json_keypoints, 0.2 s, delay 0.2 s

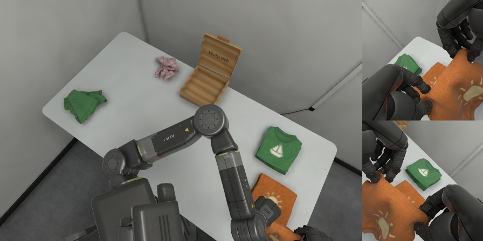R 501 -219 235, -11 8 -99, 60 80 0, 2, tips 17 42 122, 22 60 126, 4 58 125, -12 52 122, -28 54 109. L 434 -118 234, 3 -13 -99, -97 -23 0, 0, tips 20 -43 123, 29 -56 126, 3 -53 124, -13 -50 122, -28 -51 109. Base. Camera 179 -12 1072, 15 38 -91, 92 -40 -1
{"right": {"points": [514.5, -228.5, 353.8, 494.0, -227.6, 235.0, 507.4, -209.8, 234.9], "thumb": [16.8, 41.7, 122.5], "index": [21.9, 60.4, 126.0], "middle": [4.2, 57.6, 125.2], "ring": [-12.3, 51.7, 121.7], "little": [-27.6, 53.7, 109.3]}, "left": {"points": [430.4, -101.4, 353.1, 424.4, -119.8, 234.3, 443.8, -115.3, 234.2], "thumb": [19.5, -43.3, 122.9], "index": [28.9, -56.3, 125.9], "middle": [3.4, -53.2, 124.1], "ring": [-12.6, -49.6, 121.9], "little": [-27.6, -51.4, 109.4]}, "base": [0.0, 0.0, 0.000]}

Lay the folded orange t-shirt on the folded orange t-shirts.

{"right": {"points": [551.2, -202.5, 314.6, 531.7, -200.7, 195.8, 543.7, -184.7, 195.8], "thumb": [18.4, 67.8, 109.2], "index": [20.0, 41.5, 118.7], "middle": [4.6, 48.7, 121.1], "little": [-27.5, 54.2, 109.3]}, "left": {"points": [468.0, -75.8, 314.5, 462.2, -94.3, 195.7, 481.7, -89.7, 195.7], "thumb": [19.2, -69.9, 108.7], "index": [19.2, -37.3, 117.8], "middle": [4.2, -46.6, 120.6], "ring": [-12.6, -48.6, 121.9], "little": [-27.5, -51.9, 109.4]}, "base": [-0.1, -0.1, 0.000]}
